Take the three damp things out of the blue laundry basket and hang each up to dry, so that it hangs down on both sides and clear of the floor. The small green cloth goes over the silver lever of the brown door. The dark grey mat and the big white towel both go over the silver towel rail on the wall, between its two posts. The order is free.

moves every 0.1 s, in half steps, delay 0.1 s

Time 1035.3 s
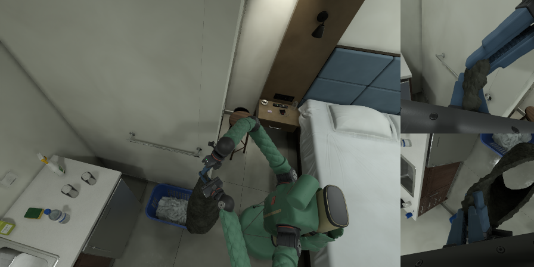C554 R512739359455585473573553544005e602756461 L508747364445514582583500556006e574774203

L507496505500500503490
hold
hold
hold
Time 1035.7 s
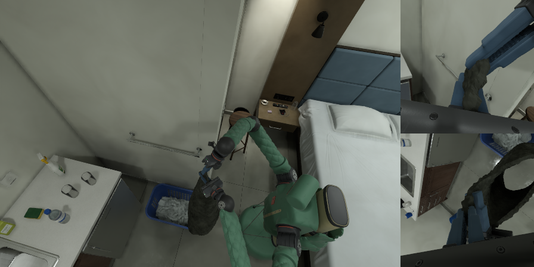C554 R512739359455585473573553544005e602756461 L508747364445514582583500556005e574774203

hold
hold
hold
hold
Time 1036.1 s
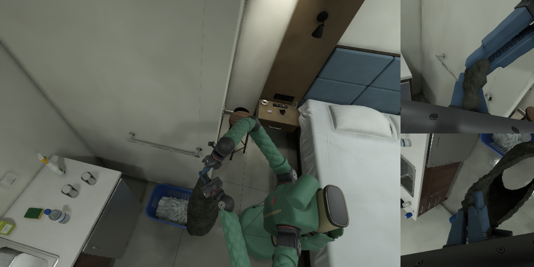C554 R512739359455585473573553544005e602756461 L508747364445514582583500556005e574774203

hold
hold
hold
hold
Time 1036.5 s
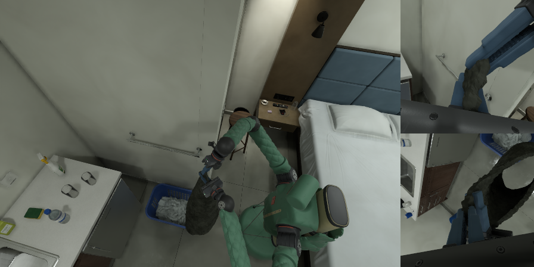C554 R512739359455585473573553544005e602756461 L508747364445514582583500556005e574774203

hold
hold
hold
hold
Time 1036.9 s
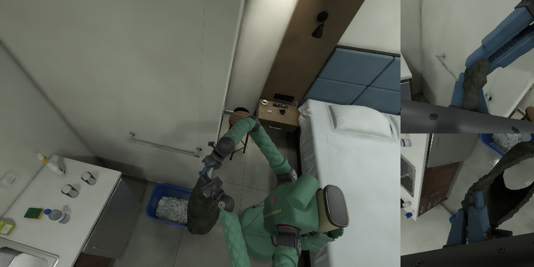C554 R512739359455585473573553544005e602756461 L508747364445514582583500556005e574774203

hold
hold
hold
hold
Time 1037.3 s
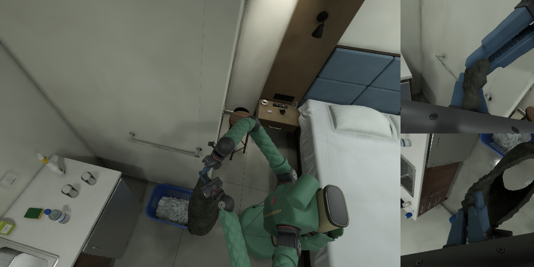C554 R512739359455585473573553544005e602756461 L508747364445514582583500556005e574774203

hold
hold
hold
hold
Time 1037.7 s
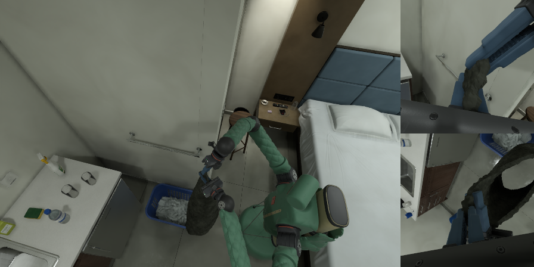C554 R512739359455585473573553544005e602756461 L508747364445514582583500556005e574774203

hold
hold
hold
hold
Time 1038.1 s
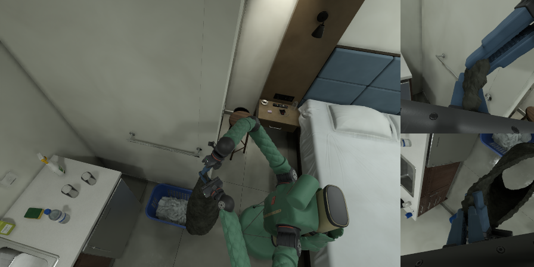C554 R512739359455585473573553544005e602756461 L508747364445514582583500556005e574774203

hold
hold
hold
hold
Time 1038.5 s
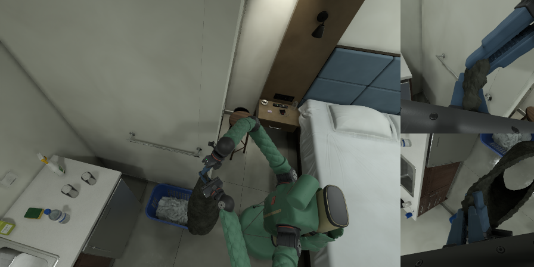C554 R512739359455585473573553544005e602756461 L508747364445514582583500556005e574774203

hold
hold
hold
hold
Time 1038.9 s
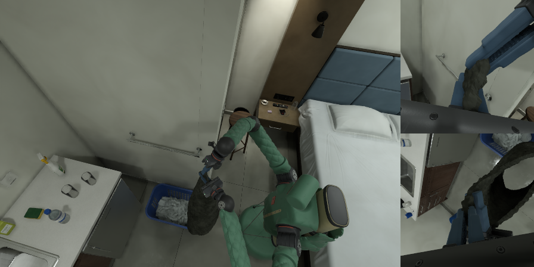C554 R512739359455585473573553544005e602756461 L508747364445514582583500556005e574774203

hold
hold
hold
hold
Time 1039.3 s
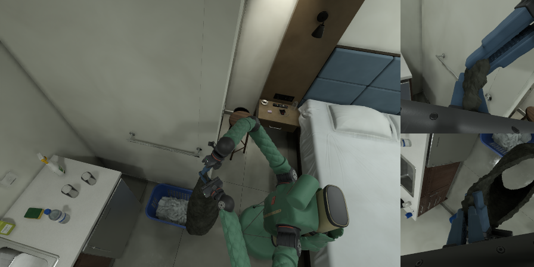C554 R512739359455585473573553544005e602756461 L508747364445514582583500556005e574774203

hold
hold
hold
hold
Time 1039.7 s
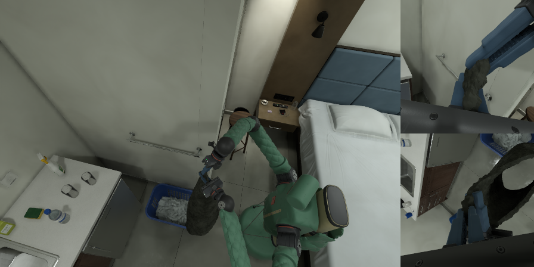C554 R512739359455585473573553544005e602756461 L508747364445514582583500556005e574774203

hold
hold
hold
hold
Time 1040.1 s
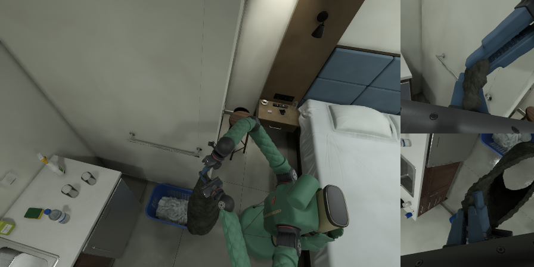C554 R512739359455585473573553544005e602756461 L508747364445514582583500556005e574774203

hold
hold
hold
hold
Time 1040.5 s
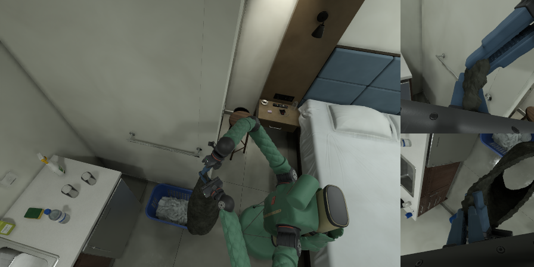C554 R512739359455585473573553544005e602756461 L508747364445514582583500556005e574774203

hold
hold
hold
hold
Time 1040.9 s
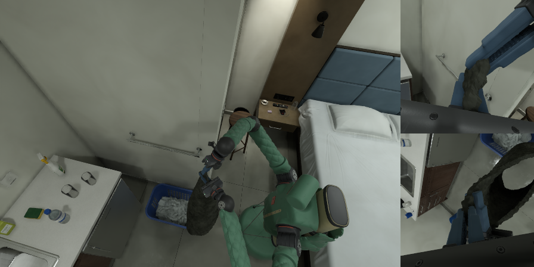C554 R512739359455585473573553544005e602756461 L508747364445514582583500556005e574774203

hold
hold
hold
hold
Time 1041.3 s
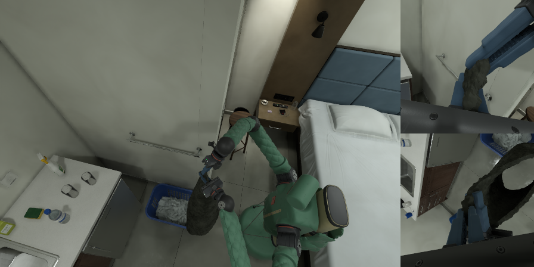C554 R512739359455585473573553544005e602756461 L508747364445514582583500556005e574774203

hold
hold
hold
hold
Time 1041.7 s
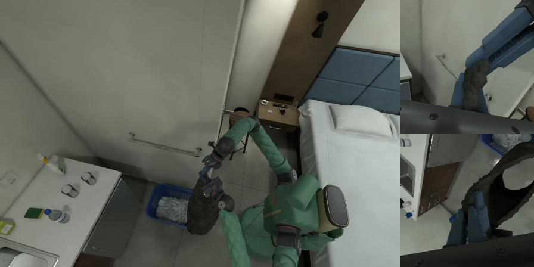C554 R512739359455585473573553544005e602756461 L508747364445514582583500556005e574774203

hold
hold
hold
hold
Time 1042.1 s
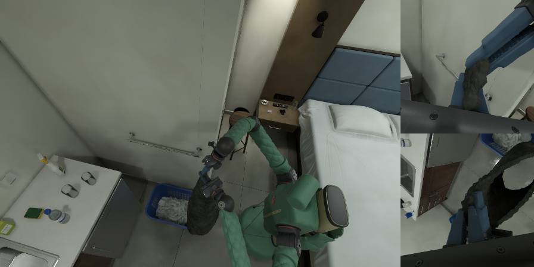C554 R512739359455585473573553544005e602756461 L508747364445514582583500556005e574774203

hold
hold
hold
hold
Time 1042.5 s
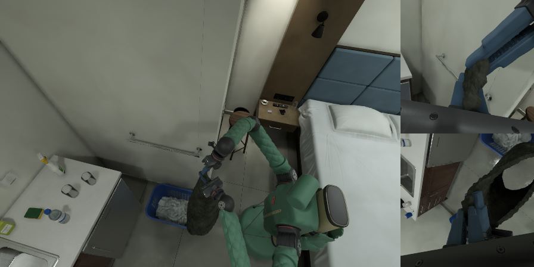C554 R512739359455585473573553544005e602756461 L508747364445514582583500556005e574774203

hold
hold
hold
hold
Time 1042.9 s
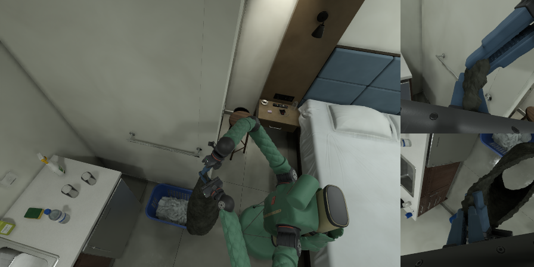C554 R512739359455585473573553544005e602756461 L508747364445514582583500556005e574774203

hold
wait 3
R506494503500500500500
hold
hold
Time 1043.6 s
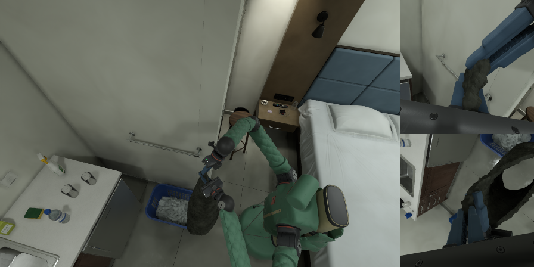C554 R512739359455585473573552545005e602756460 L508747364445514582583500556005e574774203

hold
R506494503
hold
hold
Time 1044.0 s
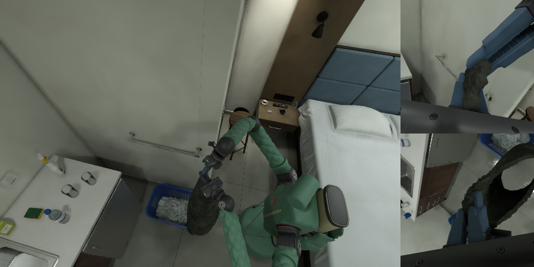C554 R512739359455585473573552545005e602756461 L508747364445513582583500556005e574774203

hold
R504494502
hold
hold
hold
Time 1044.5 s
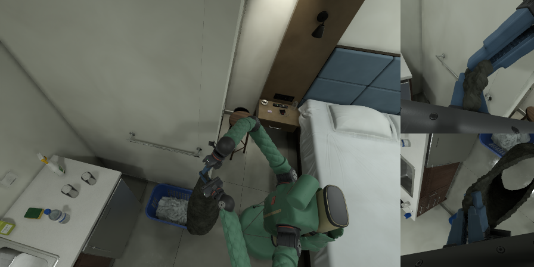C554 R512739359455585473573552544005e602756461 L509747364445513582583500556005e574774203

hold
R504496502500500500528
hold
hold
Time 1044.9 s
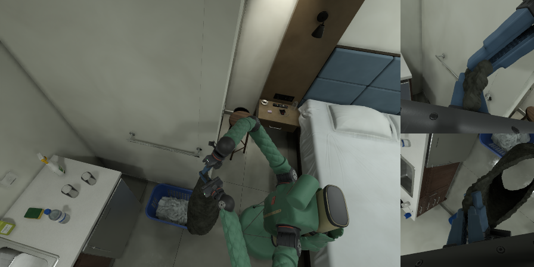C554 R512739359455585474573552545007e602756461 L509747364445514582583500556005e574774203

hold
L504494502
hold
hold
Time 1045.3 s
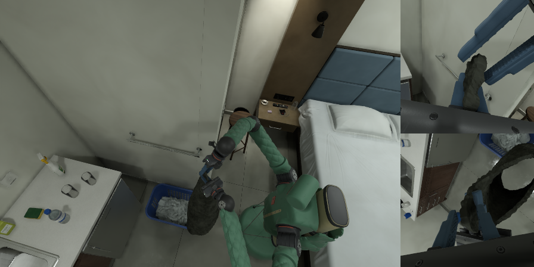C554 R512739359455585473573552544033e602756461 L509747364445513582583500556005e574774203

hold
R503498503
hold
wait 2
R511474503496502504500 L501494501
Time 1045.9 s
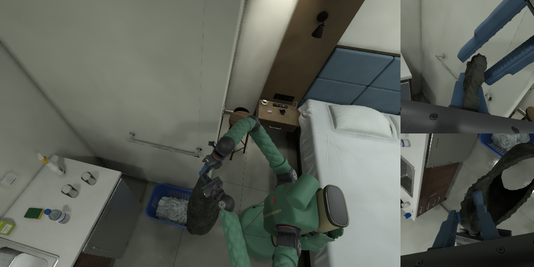C554 R512739359455585473573552544033e602756461 L509747364444513582583500556005e574774203

R521448511494502505500 L500494503
R540430526495502507500 L498494504499500499500
R556430543498500507500e530486518 L500494506
R570454563501500504500e541494544 L497496506
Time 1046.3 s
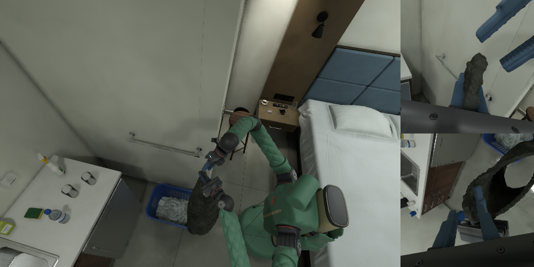C554 R517729362452583471571556542033e608752464 L507747364445514582583500556005e574774204

R574490576506500503500e542510562 L495494507
R573510582506502503500e544522574 L490494507
R572516581506502503500e544526574 L486492508501500501500
R575518581507500502500e545528572 L471482510503498503500
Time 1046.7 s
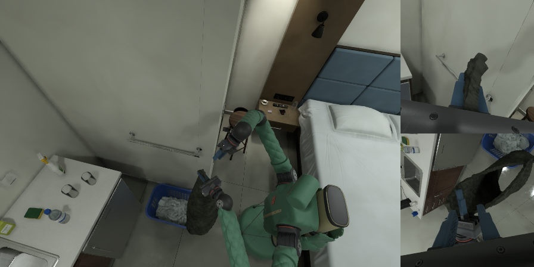C554 R532727378449582474570557543033e620755479 L506747365445514582583500556005e573774205

R575518581507500502500e546530570 L458474514505496506500
R576518582507500502500e550534568 L451472518508494506500
R575518583507500502500e550534566 L451470518508492506500
R572520583507500502500e551538564 L451468518505492506500
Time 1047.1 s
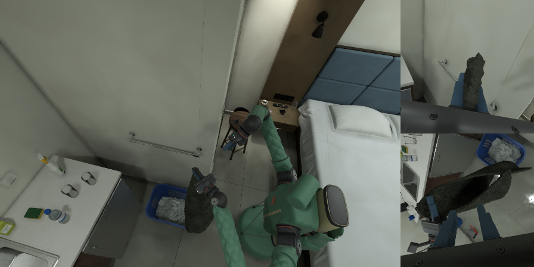C554 R548731395447582479569556546033e632761494 L496743368442509581581500558005e569772211

R571524582507502502500e553542563 L453468517507494507500
R566530583507502502500e552548561 L451472518507494507500
R559536584508500503500e552552561 L450472517507492507500
R552544585508500503500e552558561 L451470518507492507500
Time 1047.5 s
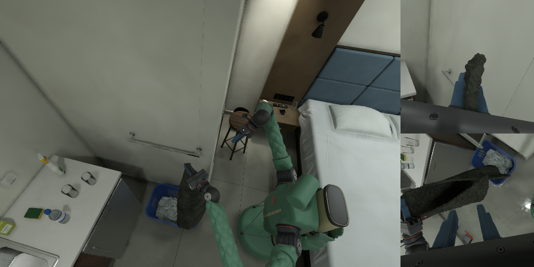C554 R562737413445582483568555548033e646771508 L485738372438502579579501562005e564771218

R546548585507500502500e552562559 L451470515508492506500
R541552585507500502500e550566554 L453470514508492506500
R537556583507502502500e550568551 L451470512507492507500
R534558581507502502500e552570547 L451472512507492507500
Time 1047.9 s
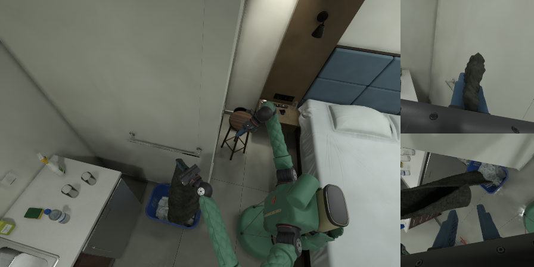C554 R571749432443581488567554551033e659784520 L474732376435496575575501566005e559771225

R532560582507500502500e555572544 L450470514507492507500
R534558581507500502500e557572540 L451470512507492507500
R534558581507500502500e559574538 L451468512508492506500
R534558581508502503500e560574532 L451470512508492506500
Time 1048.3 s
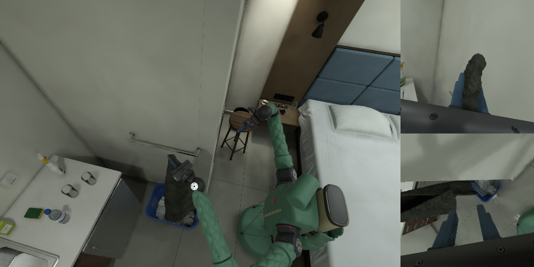C554 R578762450442581492566553553033e673800529 L463727380431490572572502569005e553773233

R532558582508502503500e565576529 L449470512508494506500
R534558581507500502500e566574524 L450470511508494509500
R534558581507500502500e569578521 L450472511508492509500
R534558583507502502500e572576515 L450470511508492506500
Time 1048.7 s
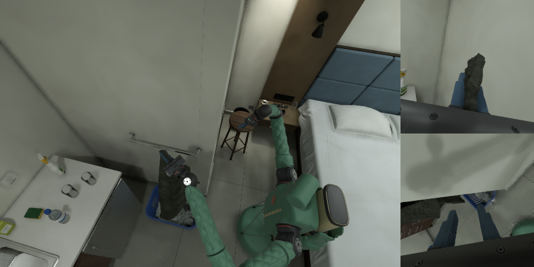C554 R584776468440580497565551556033e689816535 L451722384429483568569502572005e547775243

R531556580507502502500 L451470512508492506500
R534558581508500503500 L452468510507492507500
R533556576508500503500 L453472511507492507500e468522562
R529546566 L461474508508494506500e471520557
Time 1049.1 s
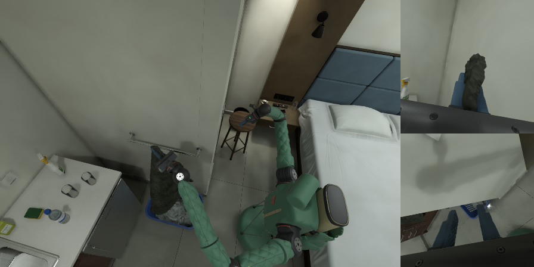C554 R591789486438579501564550558033e705832536 L441717387427477564566501575005e543778253

R524536552504502502500 L470478506507494505500e477516552
R513518526 L484484501504496504500e485514536
R505502506 L496492496e489512521
hold
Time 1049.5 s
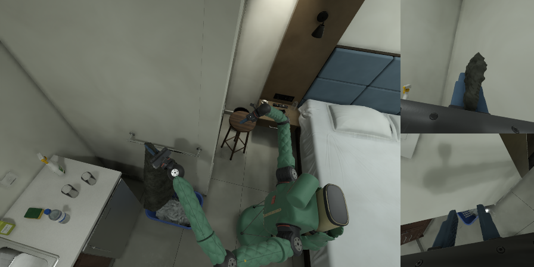C554 R595796496438578503564549559033e711838535 L435715389426473561564500577005e540779258

hold
hold
hold
R502496496 L503492497
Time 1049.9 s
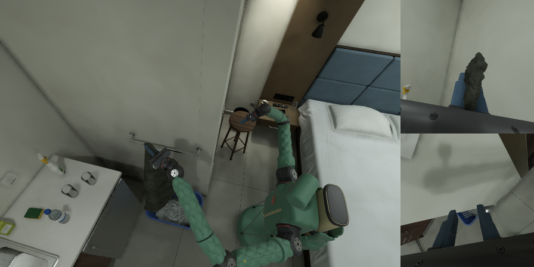C554 R595796496438578503564549559033e712838535 L435715389426473561564500577005e540779258

R499496493
hold
R500496494
hold
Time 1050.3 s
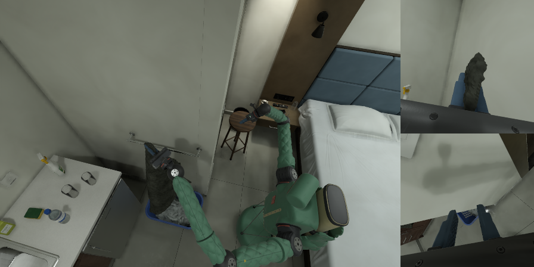C554 R594796495438578503564549559033e711837535 L435715389426473561564500577005e540779258

hold
hold
hold
hold
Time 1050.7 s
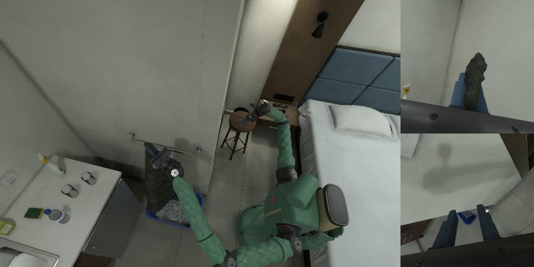C554 R594796495438578503564549559033e711837535 L435715389426473561564500577005e540779258

hold
R503492497 L502490496
R503486497e496490501 L502482496e494494517
R503478497e497480500 L503474497e494486517
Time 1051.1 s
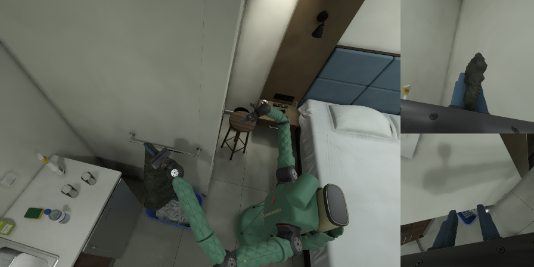C554 R594795495438578503564549559033e711836535 L435714389426473561564500577005e540778258

R502472496e497474500 L504468496e492480515
R503466497e497468500 L503464494e492476515
R500462497e497462500 L502458496e492470518
R503454497e496458501 L502454496e492466518
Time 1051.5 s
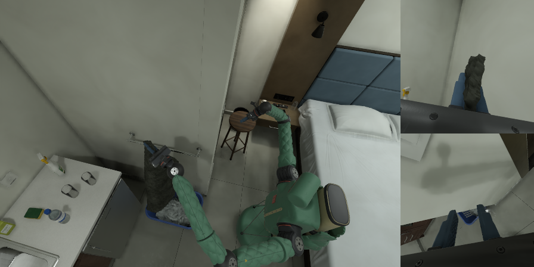C554 R594789495438578503564549559033e711830535 L435708389426473561564500577005e541771258

R503448497e493454501 L503448497e494462520
R502444496e490452501 L503440497e496456523
R502448496e493454501 L503446497501498501500e495460521
R503452497e496456501 L502450496e492464518
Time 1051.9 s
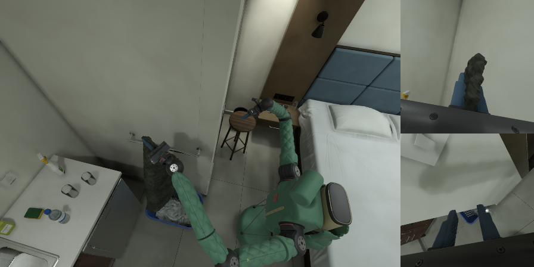C554 R594779495438578503564549559033e710820535 L435698389426473561564500577005e541761258

R503458497e497460500 L502454496e491468517
R502456496e496458501 L502452496e491464517
R502452496e496454501 L503450494e492462518
R502452496e496454501 L503448494e494462520
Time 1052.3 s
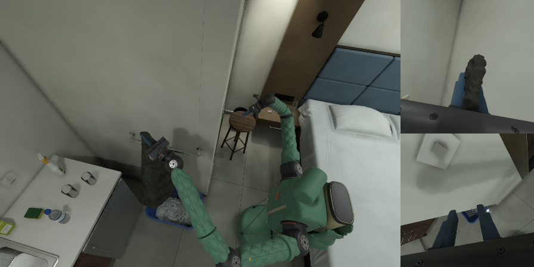C554 R594770495438578503564549559033e710811535 L435689389426473561563500577005e541752258

R503454497e496458501 L503452494e494466520
R503458497e496460501 L503454497e491466519
R503456497e496458501 L503452497e492464518
R502456496e497456500 L503452497e492464518
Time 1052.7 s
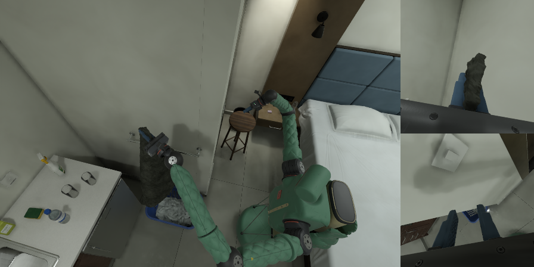C554 R594761495438578503564549559033e710802535 L435680389426473561563500577005e541743258

R502456496e497458500 L503454494e492466518
R503454497e496458501 L503454494e492466518
R503458497e496460501 L503454494e491468519
R503456497e496458501 L502454496e491466519
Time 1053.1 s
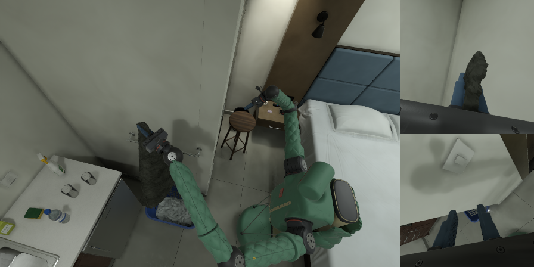C554 R594752495438578503564549559033e710793535 L435671389426473561563500577005e541735258

R502456496e496458501 L502454496e491466519
R502456496e496458501 L503454497e491466519
R502454496e496456501 L503450494e492464521
R503452497e494456500 L503448494e492462521
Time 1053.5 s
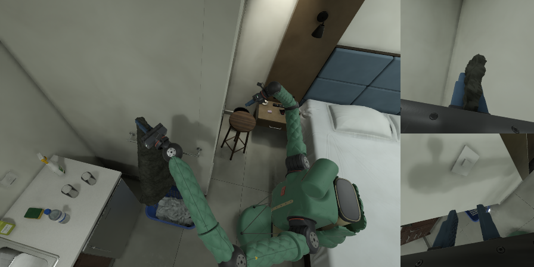C554 R594743495438578503564549559033e710784535 L435662389426473561563500577005e541726258

R504454496e496458501 L503452494e492464521
R502458496e496458501 L503454497e491466519
R504452496e496456501 L503452497e492464521
R503454497e496456501 L503452494e492464521
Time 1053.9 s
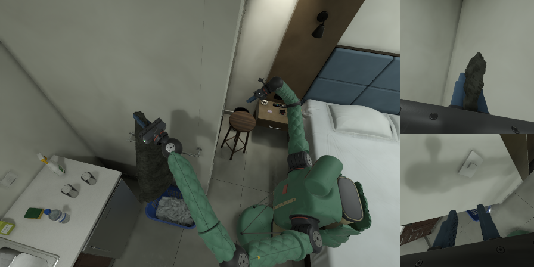C554 R594734495438578503564549559033e710776535 L435653389426473561563500577005e541717258

R503456497e494460500 L503454494e492466521
R502458496e494460500 L503454494e491468519
R502456496e496458501 L502452496e491466522
R503456494e496458501 L502454496e491466519
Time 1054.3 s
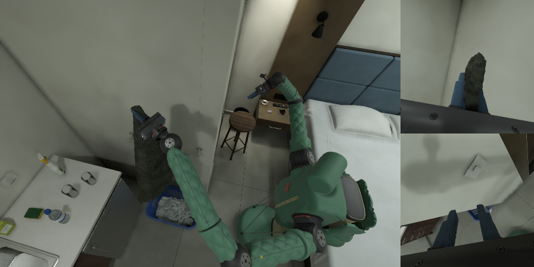C554 R594726495438578503564549559033e710767535 L435645389426473561563500577005e541708258

R504454496e496458501 L504452496e492464521
R503454497e494456500 L504450496e492464521
R503454497e496456501 L503452494e492466521
R502458496e496458501 L503454494e491466519
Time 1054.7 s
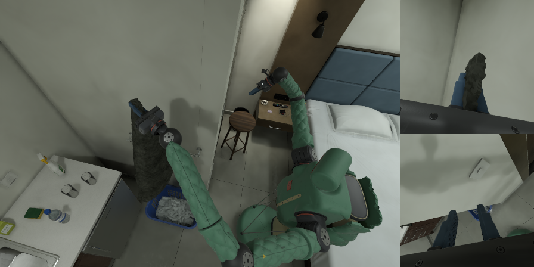C554 R594717495438578503564549559033e710758535 L435636389426473561563500577005e541699258

R503456494e496458501 L502454496e491466519
R502454496e493456501 L502450496e491464522
R503450497e494454500 L503450494e491462522
R504454496e496456501 L504452496e492464521
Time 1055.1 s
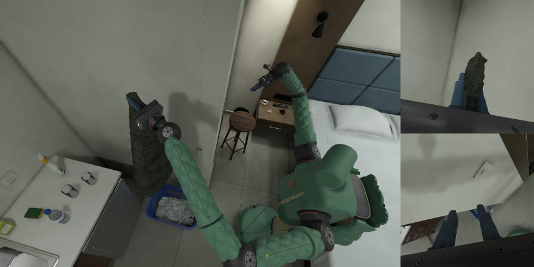C554 R594708495438578503564549559033e710749535 L435626389426473561563500577005e541690258

R504454496e496456501 L503454494e491464522
R502458496e496456501 L503454494e489466521
R502464496e500460500 L503462494e487472518
R502470496e500468500 L503468494e488478519
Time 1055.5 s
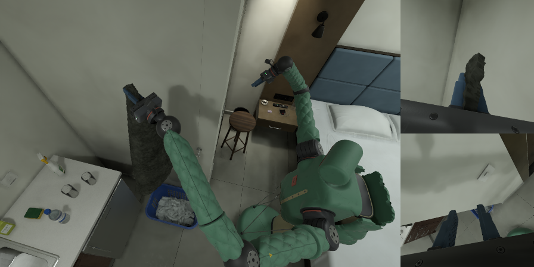C554 R594699495438578503564549559033e711740535 L435618389426473561563500577005e541682257

R504478496e497478500 L503476494e489486521
R504484496e493486501 L502482496e491494522
R502490496 Le492498524
hold
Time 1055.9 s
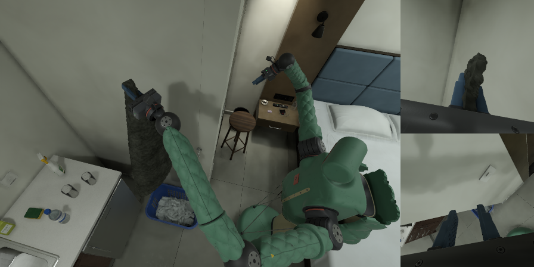C554 R594696495438578503564549559033e711738535 L435615389426473561563500577005e540679257

hold
hold
hold
hold
